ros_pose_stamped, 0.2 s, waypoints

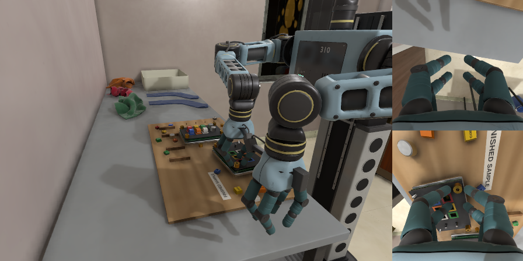R 419 84 55, -1 -6 -100, 99 -13 0, 22, tips 18 -19 131, 19 19 131, -19 19 131, -19 -19 131. L 472 355 92, 0 0 -100, -99 -16 0, 22, tips 19 19 131, 19 -19 131, -19 -19 131, -19 19 131. Base. Camera 693 629 403, -25 -89 -39, -96 27 0
right_pose: {position: {x: 0.4188, y: 0.0838, z: 0.0553}, orientation: {x: 0.751, y: 0.659, z: -0.024, w: 0.022}}
right_gripper: {position: 0.0220}
right_thumb: {thumb_x: 0.0183, thumb_y: -0.0194, thumb_z: 0.1313}
right_index: {index_x: 0.0186, index_y: 0.0189, index_z: 0.1311}
right_middle: {middle_x: -0.0186, middle_y: 0.0188, middle_z: 0.1308}
right_ring: {ring_x: -0.0186, ring_y: -0.0187, ring_z: 0.1310}
left_pose: {position: {x: 0.4722, y: 0.3551, z: 0.0920}, orientation: {x: -0.761, y: 0.649, z: -0.001, w: 0.001}}
left_gripper: {position: 0.0216}
left_thumb: {thumb_x: 0.0186, thumb_y: 0.0187, thumb_z: 0.1312}
left_index: {index_x: 0.0186, index_y: -0.0191, index_z: 0.1311}
left_middle: {middle_x: -0.0186, middle_y: -0.0188, middle_z: 0.1309}
left_ring: {ring_x: -0.0186, ring_y: 0.0188, ring_z: 0.1311}
base: {forward: 0.0000, left: 0.0000, turn_left: 0.000}

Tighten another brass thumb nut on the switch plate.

right_pose: {position: {x: 0.4305, y: 0.0866, z: 0.0557}, orientation: {x: 0.501, y: 0.865, z: -0.017, w: 0.026}}
right_gripper: {position: 0.0221}
right_thumb: {thumb_x: 0.0183, thumb_y: -0.0193, thumb_z: 0.1313}
right_index: {index_x: 0.0186, index_y: 0.0188, index_z: 0.1312}
right_middle: {middle_x: -0.0186, middle_y: 0.0183, middle_z: 0.1308}
right_ring: {ring_x: -0.0186, ring_y: -0.0179, ring_z: 0.1310}
left_pose: {position: {x: 0.4721, y: 0.3549, z: 0.0921}, orientation: {x: -0.761, y: 0.649, z: -0.001, w: 0.002}}
left_gripper: {position: 0.0215}
left_thumb: {thumb_x: 0.0186, thumb_y: 0.0193, thumb_z: 0.1312}
left_index: {index_x: 0.0186, index_y: -0.0189, index_z: 0.1307}
left_middle: {middle_x: -0.0186, middle_y: -0.0192, middle_z: 0.1310}
left_ring: {ring_x: -0.0186, ring_y: 0.0184, ring_z: 0.1310}
base: {forward: 0.0003, left: 0.0000, turn_left: 0.000}
